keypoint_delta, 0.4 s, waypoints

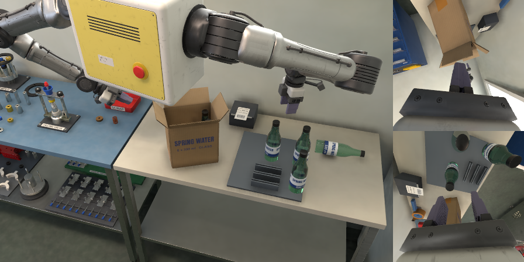R 324 864 1127, -7 100 -1, 16 0 -99, 50. L -294 870 1194, 82 58 0, 31 -44 85, 0. Base. Camera 2039, -2 66 75, 100 3 0

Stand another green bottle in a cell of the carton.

R583501488500500501500500501 L500500500502498503499502496 B500500500
